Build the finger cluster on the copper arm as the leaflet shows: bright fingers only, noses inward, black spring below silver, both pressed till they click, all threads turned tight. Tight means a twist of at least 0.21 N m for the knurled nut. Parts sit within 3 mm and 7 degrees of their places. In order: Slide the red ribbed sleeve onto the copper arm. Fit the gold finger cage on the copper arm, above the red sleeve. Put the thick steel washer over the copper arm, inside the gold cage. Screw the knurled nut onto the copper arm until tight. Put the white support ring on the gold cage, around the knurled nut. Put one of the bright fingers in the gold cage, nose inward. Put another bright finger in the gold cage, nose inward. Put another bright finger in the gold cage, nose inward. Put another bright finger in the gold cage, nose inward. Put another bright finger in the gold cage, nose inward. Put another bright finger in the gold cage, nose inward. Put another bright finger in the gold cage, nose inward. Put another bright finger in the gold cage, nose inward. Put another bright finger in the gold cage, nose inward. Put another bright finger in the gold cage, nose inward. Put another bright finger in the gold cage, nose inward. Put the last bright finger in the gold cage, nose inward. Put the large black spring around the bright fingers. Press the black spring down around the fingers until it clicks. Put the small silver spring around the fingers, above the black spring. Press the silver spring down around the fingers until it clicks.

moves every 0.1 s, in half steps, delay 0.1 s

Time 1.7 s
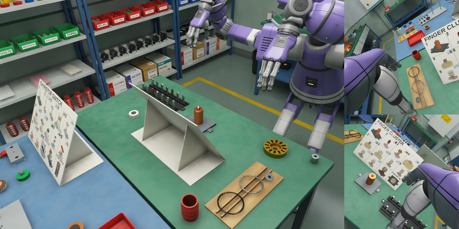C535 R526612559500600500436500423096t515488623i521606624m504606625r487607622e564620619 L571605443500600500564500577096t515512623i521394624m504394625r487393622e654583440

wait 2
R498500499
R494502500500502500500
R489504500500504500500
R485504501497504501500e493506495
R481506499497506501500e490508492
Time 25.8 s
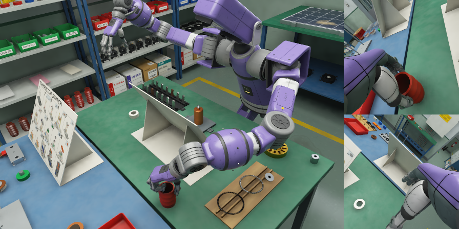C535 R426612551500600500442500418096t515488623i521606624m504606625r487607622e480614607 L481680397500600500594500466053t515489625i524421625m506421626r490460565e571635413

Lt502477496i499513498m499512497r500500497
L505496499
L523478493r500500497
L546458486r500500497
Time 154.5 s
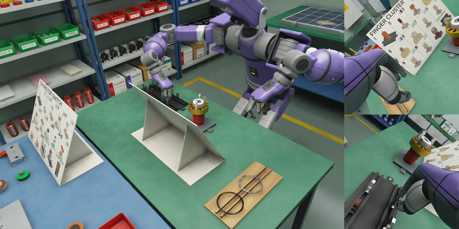C535 R481681548500600500565500424002t515533624i516557626m507544572r490540563e486626633 L570646452500600500597500525033t515478624i524429625m506429625r490460566e665619467

R500442500m500500497
R506410494m500500497r500500497
R515394483e496464491
R530392467t501511497m500500497r500501497e491460473
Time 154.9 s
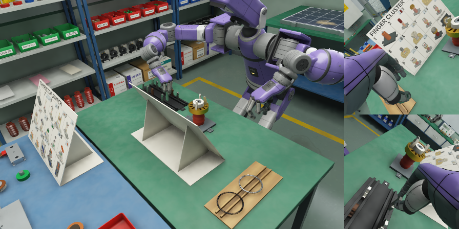C535 R482670547500600500564500424002t515534624i516557626m507544568r490540560e486623633 L570646452500600500597500525033t515478624i524429625m506429625r490460566e665619467

R546406448e487464457
R557422434499500497500e485470444
R565430425t501512496m500500497r500501499e487468433
R569440422e490462424
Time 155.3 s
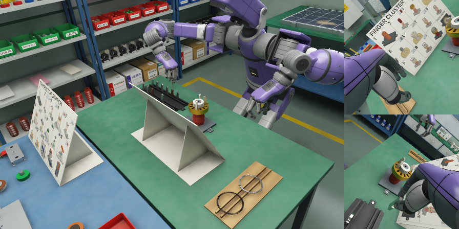C535 R493647535500600500564500424002t515533624i516557626m507544565r490541557e482613621 L570646452500600500597500526033t515478624i524429625m506429625r490460566e665619467

R572440420e495458420
R566460426m500501499r500501499e499468425
R564494426e501484426
R549532443e500504446
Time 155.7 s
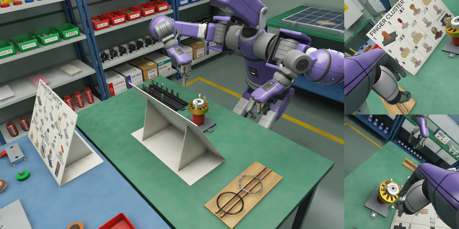C535 R506637520500600500565500424002t515534624i516557626m507545563r490542556e482607607 L570646452500600500597500526033t515478624i524429625m506429625r490460566e665619467

R526564473e497520477
R509572494
R500562500
R500540500
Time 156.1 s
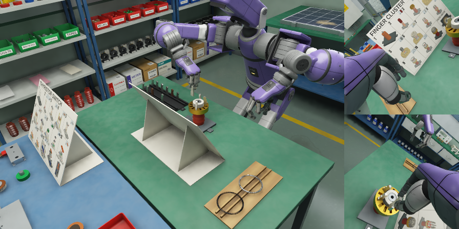C535 R513648512501600500564500424003t515534624i516557626m507545563r490543556e481610600 L570646452500600500597500525033t515478624i524429625m506429625r490460566e665619467

R500516500
hold
R499500502
hold
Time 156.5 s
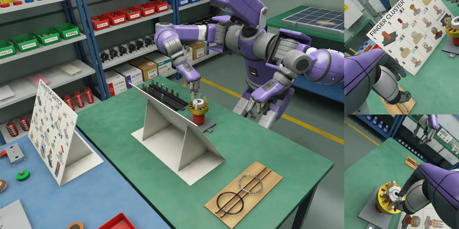C535 R513654512501600500564499424003t515534624i516557626m507545563r490543556e481612601 L570646452500600500597500525033t515478624i524429625m506429625r490460566e665619467

hold
R502502497500504500500
R505504496499506502500
R505506496499504502500
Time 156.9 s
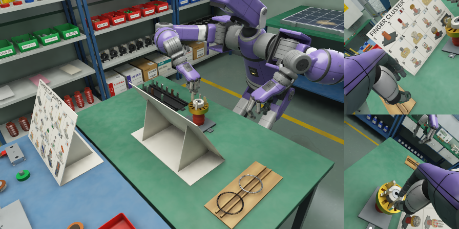C535 R513654512501600499563499422003t515534624i516557626m507545563r490543556e481612601 L570646452500600500597500526033t515478624i524429625m506429625r490460566e665619467

R501506498500502500500
R500508500
R500508500
R500504500
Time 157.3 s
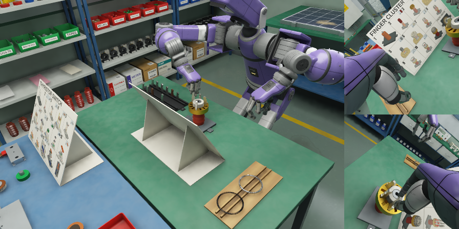C535 R514655511500600499562499422003t515534624i516557626m507545563r490543556e481613601 L570646452500600500597500525033t515478624i524429625m506429625r490460566e665619467

hold
hold
R500508500t501506498i501494498
R500516500500502500500t501500500i500499500
R500514500t500499500i500501500
